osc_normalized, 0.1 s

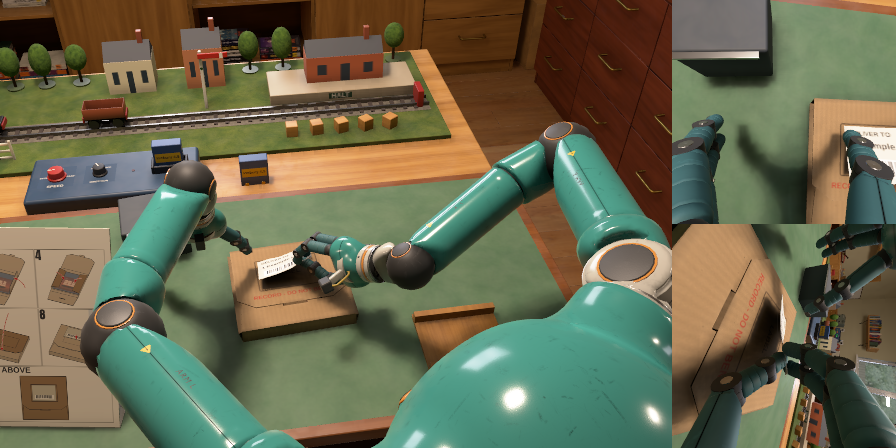R 577 -119 72, 86 21 -46, 44 11 89, 0, tips 0 -5 144, 12 6 146, -12 6 146. L 693 15 78, 34 -17 -93, -44 -90 0, 126, tips 0 75 146, 12 -74 147, -12 -74 147. Base. Camera -163 404 920, 60 -48 -65, -63 -78 0

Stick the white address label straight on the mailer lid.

[-0.009, -0.001, -0.022, 0.000, 0.000, 0.000, 0.99, 0.000, 0.000, 0.000, 0.000, 0.000, 0.000, 0.000, 0.000, 0.000, -0.016, -0.032, -0.014, 0.000, 0.000, 0.000, -1.00, 0.000, 0.000, 0.000, 0.000, 0.000, 0.000, 0.000, 0.000, 0.000, 0.000, 0.000, 0.000]
